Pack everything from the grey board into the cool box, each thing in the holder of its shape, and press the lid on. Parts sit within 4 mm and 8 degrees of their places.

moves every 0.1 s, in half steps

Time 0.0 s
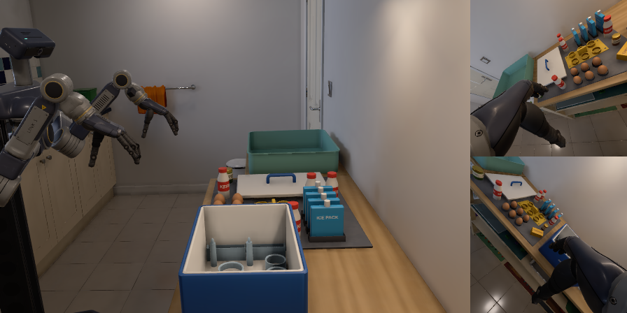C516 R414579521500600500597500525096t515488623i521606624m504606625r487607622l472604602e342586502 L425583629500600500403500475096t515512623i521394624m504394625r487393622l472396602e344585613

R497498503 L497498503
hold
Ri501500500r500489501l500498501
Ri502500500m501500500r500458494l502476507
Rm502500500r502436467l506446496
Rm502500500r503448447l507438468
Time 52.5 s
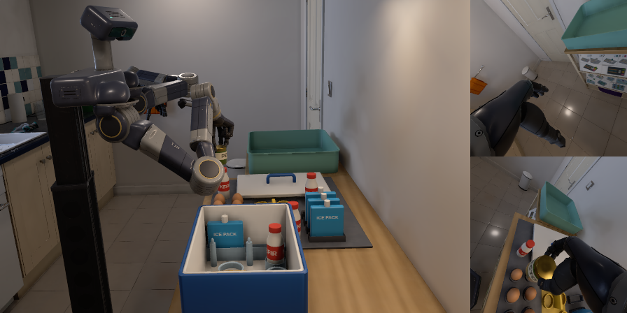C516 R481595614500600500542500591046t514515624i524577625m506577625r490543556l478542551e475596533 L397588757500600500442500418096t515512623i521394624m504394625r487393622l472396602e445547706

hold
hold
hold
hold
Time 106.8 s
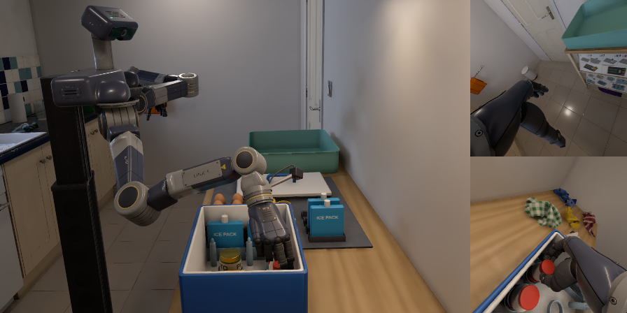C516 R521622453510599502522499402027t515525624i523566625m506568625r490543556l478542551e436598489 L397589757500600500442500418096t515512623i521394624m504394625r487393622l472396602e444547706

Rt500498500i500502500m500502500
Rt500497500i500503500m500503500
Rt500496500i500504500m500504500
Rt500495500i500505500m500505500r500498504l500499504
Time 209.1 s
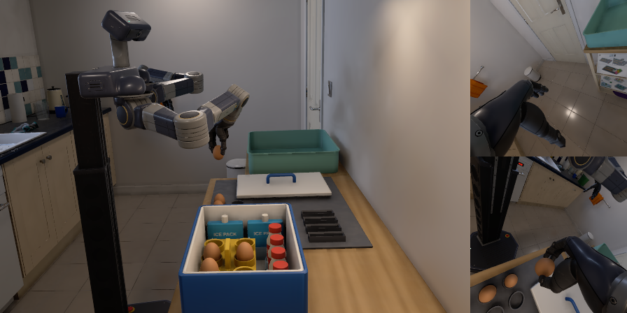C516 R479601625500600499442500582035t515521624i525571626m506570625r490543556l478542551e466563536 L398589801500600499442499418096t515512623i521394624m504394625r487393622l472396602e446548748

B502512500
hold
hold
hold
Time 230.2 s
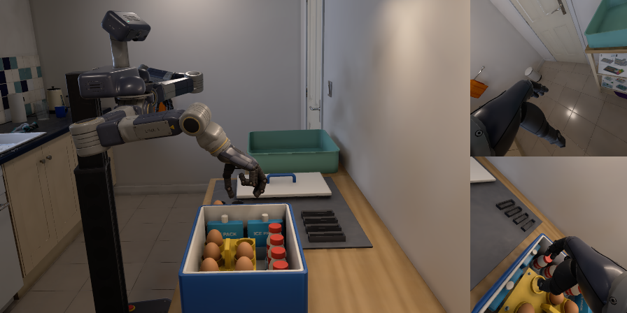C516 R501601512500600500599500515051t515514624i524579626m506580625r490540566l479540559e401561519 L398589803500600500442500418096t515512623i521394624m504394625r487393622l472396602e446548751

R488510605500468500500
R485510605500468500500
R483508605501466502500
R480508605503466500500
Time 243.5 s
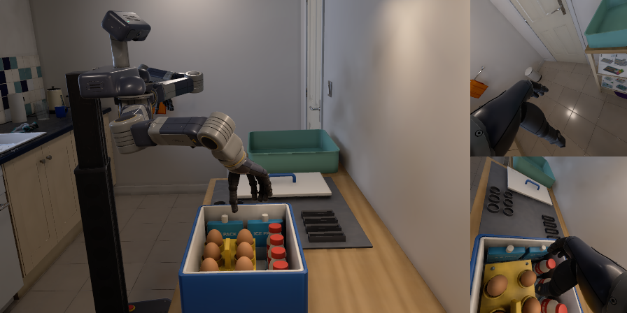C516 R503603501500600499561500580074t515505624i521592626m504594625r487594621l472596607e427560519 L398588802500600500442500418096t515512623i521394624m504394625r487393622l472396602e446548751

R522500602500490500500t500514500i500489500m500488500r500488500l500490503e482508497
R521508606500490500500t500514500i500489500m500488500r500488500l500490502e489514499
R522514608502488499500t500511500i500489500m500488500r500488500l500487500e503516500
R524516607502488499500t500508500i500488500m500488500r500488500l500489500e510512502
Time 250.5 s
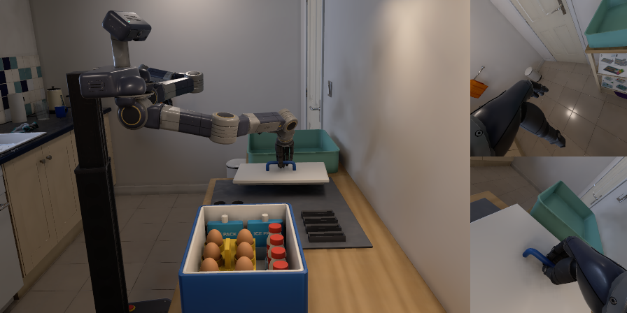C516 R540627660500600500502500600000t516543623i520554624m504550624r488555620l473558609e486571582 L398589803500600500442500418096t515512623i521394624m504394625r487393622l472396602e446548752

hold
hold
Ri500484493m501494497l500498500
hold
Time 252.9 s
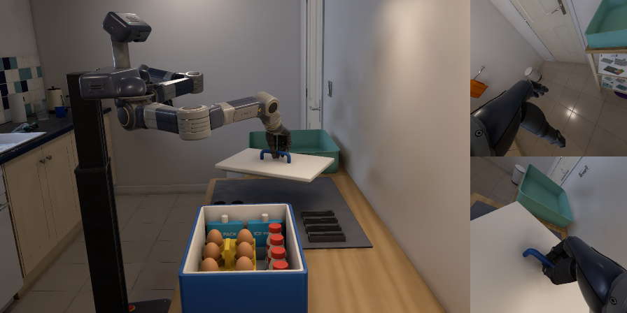C516 R531606620500600500542500591000t515542623i521553624m504549624r487555621l474557609e465558538 L398589803500600500442500418096t515512623i521394624m504394625r487393622l472396602e445548752

R475482389500520500500e428492441
R475482389498522501500e429494448
R474484390498522501500r500498499l499497499e428494457
R475482392500522500500e428494462
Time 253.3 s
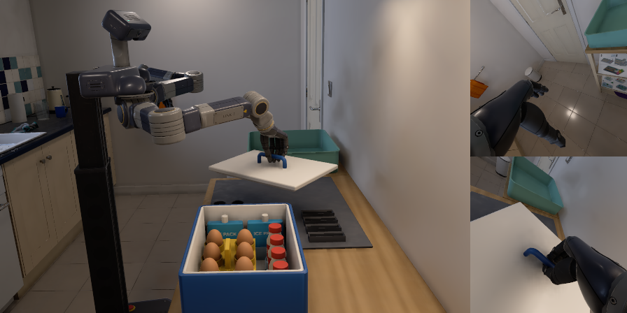C516 R526603596501600500555500583000t515542623i519554625m504549624r488553621l473556609e448557526 L398588803500600500442500418096t515512623i521394624m504394625r487393622l472396602e446548752

R475482392500522500500e427496468
R474482390500522500500i500483492l500498499e430498474
R474482390498522501500e435496480
R475482392498522501500e439496484
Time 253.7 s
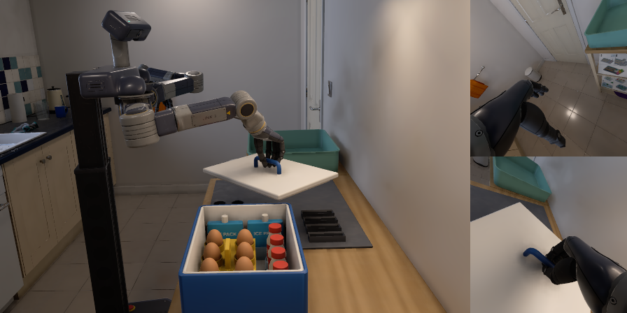C516 R520599569501600500570499571000t516542623i523553624m504548624r488553620l474555609e432556520 L398589803500600500442500418096t515512623i521394624m504394625r487393622l472396602e446548751

R475482392500522500500i497486494e443492489
R475480392500522500500e448494492
R474482390500522500500e452498494
R475482392500522500500i498484493m500497499e458496497
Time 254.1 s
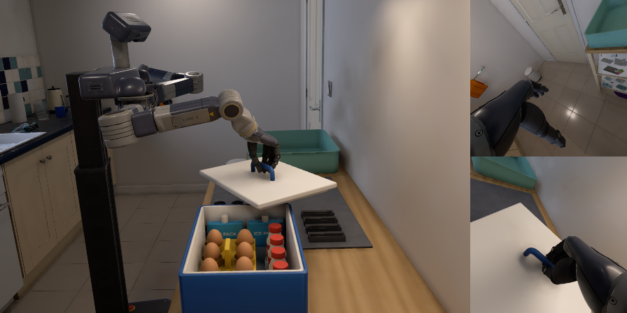C516 R515596545501600500581499559000t516542623i521554625m504548624r488553620l474555609e419556518 L398588803500600500442500418096t515512623i521394624m504394625r487393622l472396602e446548751

R475482392500522500500e462492499
R474482393498522501500e473492499
R475478392498522501500e482492500
R475482392500522500500i499483492l500498500e484494500
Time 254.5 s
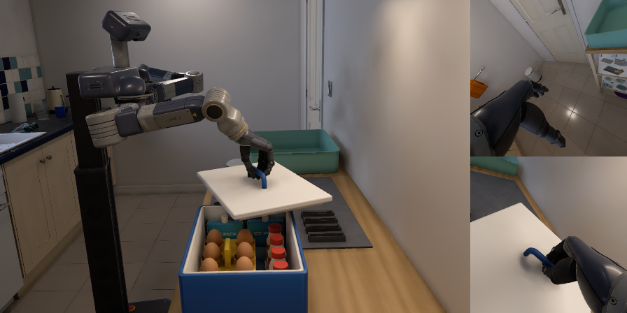C516 R510593524500600500589500546000t516542623i521554625m504548624r488553620l473555609e413555518 L398588802500600500442500418096t515512623i521394624m504394625r487393622l472396602e446548751

R474484393500520500500e490494501
R474484393499518498500e500492500
R475486392497518500500e508492501
R475492395498520501500e514492501
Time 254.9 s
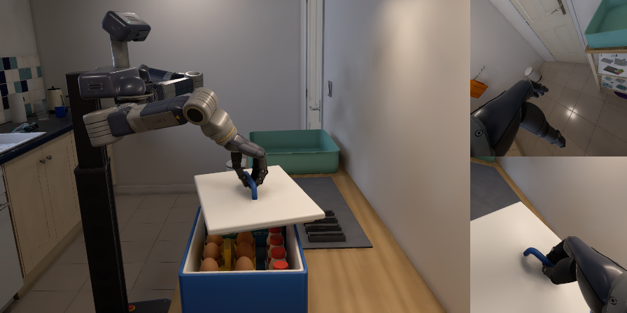C516 R504590497500600500595499530000t516542623i521553625m504548624r488553620l474555609e412554518 L398589802500600500442500418096t515512623i521394624m504394625r487393622l472396602e446548751

R477502403500522500500e514494501
R480516419500524500500
R484524442497522500500
R490526467497518500500t500522490r500498499l500497499
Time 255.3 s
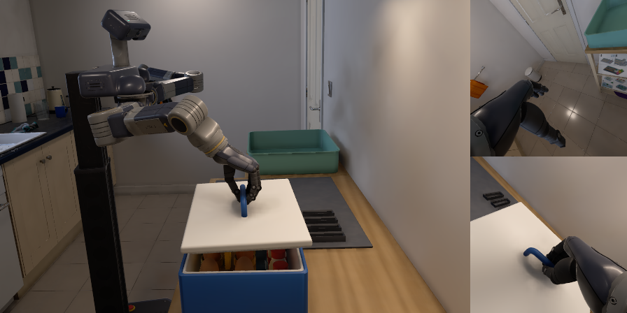C516 R500594479500600500599500514000t516542623i521553625m504548624r488553620l474555609e414554518 L398588802500600500442500418096t515512623i521394624m504394625r487393622l472396602e446548751

R494518487499514498500
R497510500500508500500
R497502503
hold
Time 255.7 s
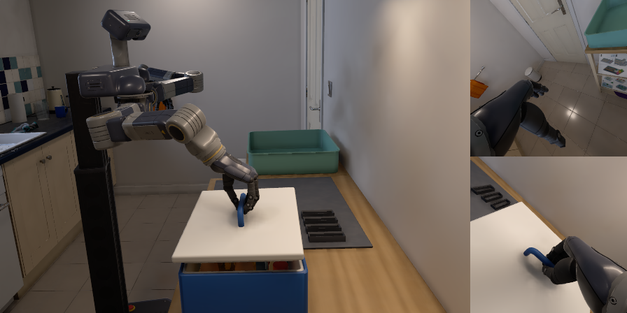C516 R500597477500600500600500507000t516542623i521553625m504548624r488552620l474554609e413556518 L398588802500600500442500418096t515512623i521394624m504394625r487393622l472396602e446548751

hold
hold
hold
R498494504
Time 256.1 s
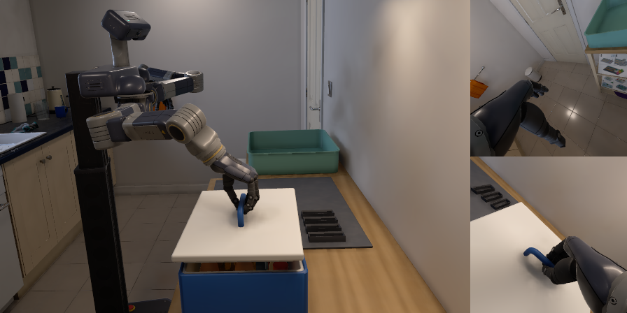C516 R500597477500600500600500507000t516542623i521553625m504548624r488552620l474554609e413556518 L398588802500600500442500418096t515512623i521394624m504394625r487393622l472396602e446548751

hold
hold
R497494503
hold
R497496503
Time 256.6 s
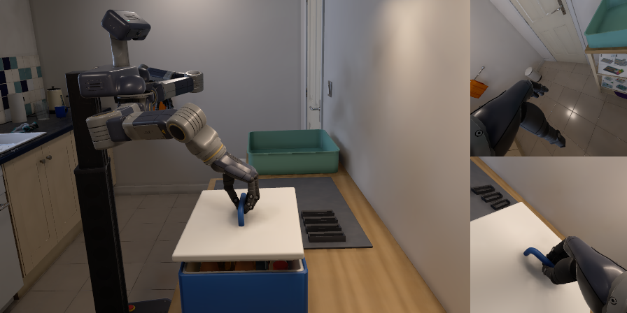C516 R500597477500600500600500507000t516542623i521553625m504548624r488552620l474554609e413556518 L398588802500600500442500418096t515512623i521394624m504394625r487393622l472396602e446548751

R498500501500496500500
R498506501500492503500
R500510503500492503500t499521491i499484493m501498499l501497499
R500512503498494501500
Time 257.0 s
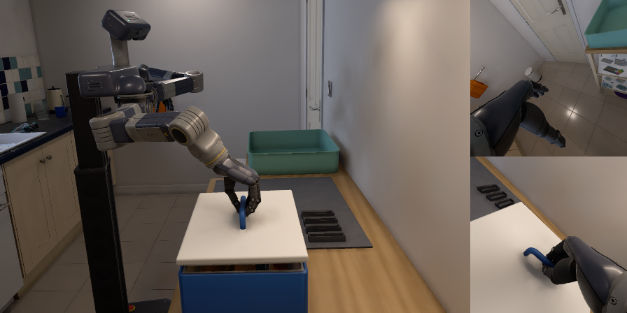C516 R500599477498600500599502512000t516542623i522553625m504548624r488552620l474554609e415557518 L398588802500600500442500418096t515512623i521394624m504394625r487393622l472396602e446548751

R498514501
R497514503500500500500
R497514503t500523490i498486494
R496510501
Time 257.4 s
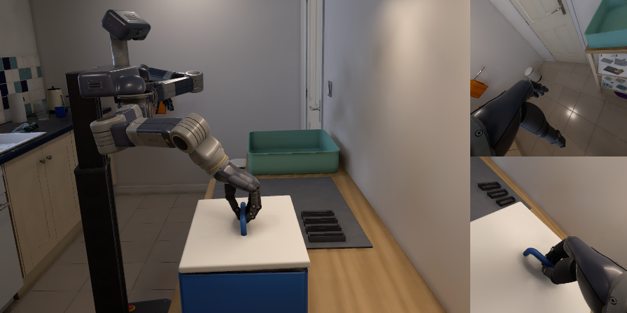C516 R501603477498600500599502513000t516542623i523553625m505548625r488552620l474554609e416559518 L398588802500600500442500418096t515512623i521394624m504394625r487393622l472396602e446548751

R496504501
hold
hold
R498506501
R498514501
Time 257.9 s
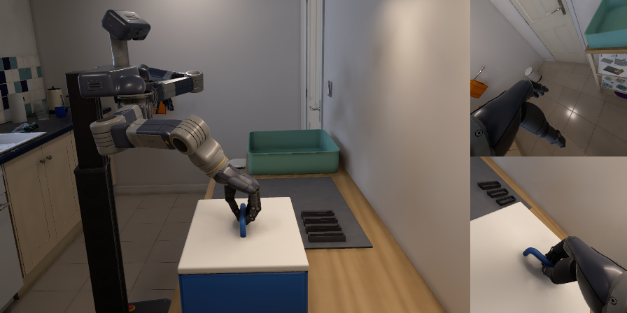C516 R500604477498600500599502512000t516542623i523553625m505548624r488552620l474554609e415560518 L398588802500600500442500418096t515512623i521394624m504394625r487393622l472396602e446548751

R497524503t499521490m500494496e502510499
R498532501e500512500
R499534498t500518492l501497499e500512500
R496532498t504524488l498502501
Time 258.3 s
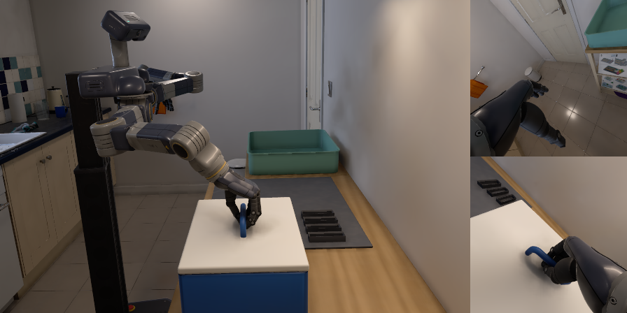C516 R501607478500600500599501513000t514544622i523550624m504547623r488551620l475551608e415561518 L398589803500600500442500418096t515512623i521394624m504394625r487393622l472396602e446548751

R496540498r500500501
R499548498
Rl499500500
R497546497r500499500
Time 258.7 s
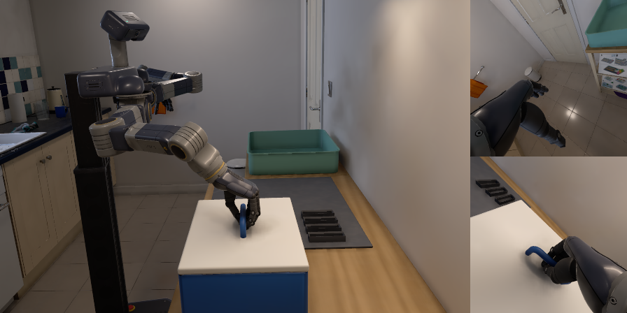C516 R500607478501600499599499512000t514545622i523550624m504547623r488551621l473553609e415562518 L397589804501600499442500418096t515512623i521394624m504394625r487393622l472396602e446548751

R497534497l500499500
R499520498r500499499
R499506498r500499500
R497494500r500499500l500499500
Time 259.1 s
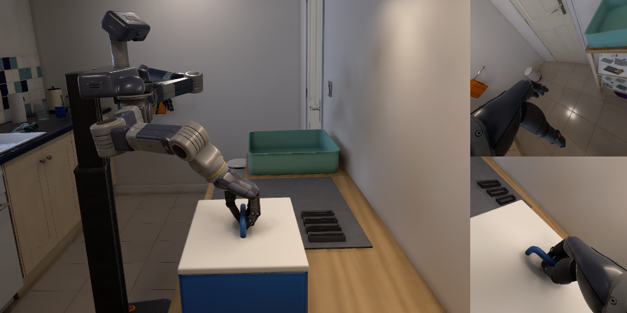C516 R500607478499600500599501512000t515545622i523550624m504547623r488550620l473553609e415562518 L398589803500600500442500418096t515512623i521394624m504394625r487393622l472396602e446548751

R497492500
R500492500i496487494r500499500
Rl500499500
Ri498486493
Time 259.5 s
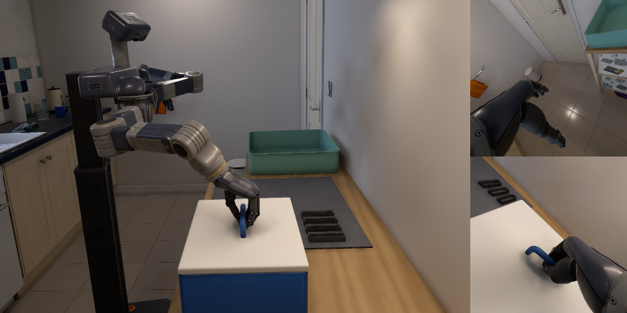C516 R500607478498600500599502513000t514546622i518553625m504547623r488549620l472552609e415561518 L398588803500600500442500418096t515512623i521394624m504394625r487393622l472396602e446548751

R497496500r500499500
hold
Ri496487494l501498499
Ri495487494r500499500
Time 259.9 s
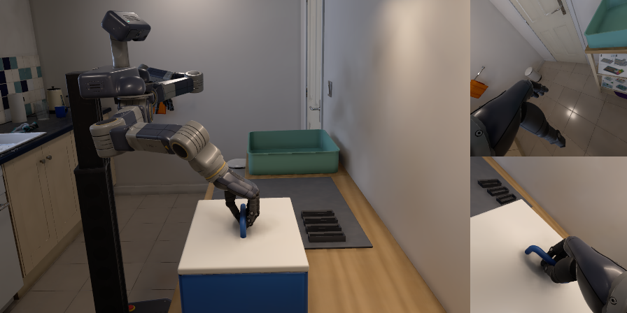C516 R500607477498600500599502513000t515547622i524551624m504547623r488548620l473552609e415561518 L398588802500600500442500418096t515512623i521394624m504394625r487393622l472396602e446548751

hold
hold
Ri499484493r500499500l502499500
Rt504521488i499485493m500495498
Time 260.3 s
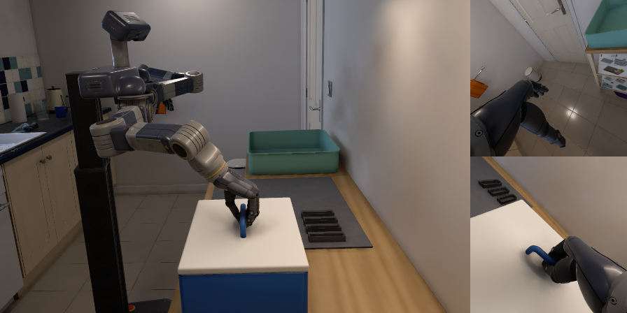C516 R500607477498600500599502513000t515547622i523552625m504547623r488547620l473552609e415561518 L398588802500600500442500418096t515512623i521394624m504394625r487393622l472396602e446548751

Rt503519489i497486493m500496498
R495498504t499508496i495495498m500499500l500499500
R495496504t498498500i497503501m500503501r500501500l499501500
Rt498496500i500504501m499505501r500502500l499502500
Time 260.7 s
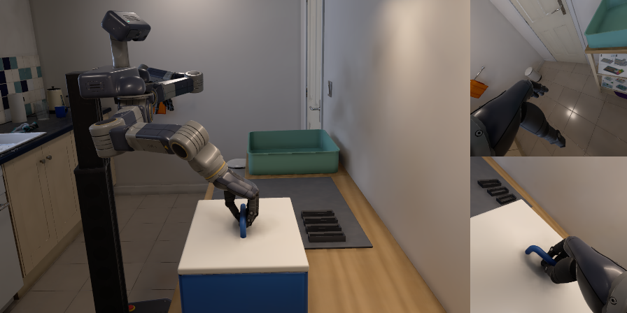C516 R500607477499600500599502512000t515547621i524552625m504545623r488547620l473552610e415561518 L398588802500600500442500418096t515512623i521394624m504394625r487393622l472396602e446548751

Rt498494500i501505501m499506501r500504500l499505500
Rt498493500i501505500m499507501r500505500
Rt498486502i501509501m499510501r500513501l500510500
Rt499483503i499512501m500516503r500517501l500513500
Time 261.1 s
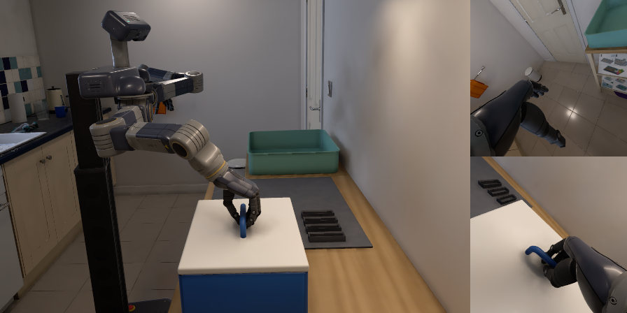C516 R500607478498600500599502513000t514542620i525557625m503551623r488551620l472557609e415561518 L398588802500600500442500418096t515512623i521394624m504394625r487393622l472396602e446548751

Rt500486503m501515502l501509500
Rt500491502i498506500m501509501l500508500
Ri497504499m501505500r500503500
Rt501498500i497502499
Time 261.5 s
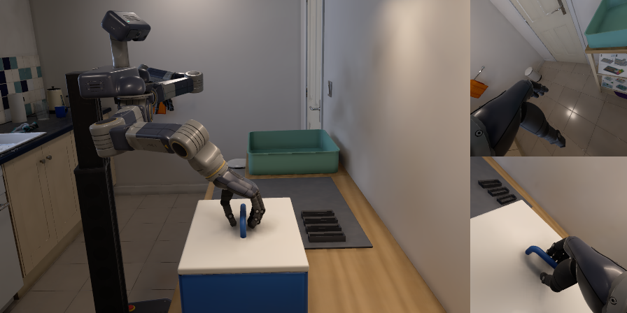C516 R500606478498600500599502513025t514527624i523568626m504566625r488567621l473569610e415561518 L398588803500600500442500418096t515512623i521394624m504394625r487393622l472396602e446548751

Rt501499500r500501500
R498490501t501500501i499499500
R501474502t500498501i500501500m500502500r500503500l500502500
R501454502t500490500i500509500m500511500r500511500l500511500
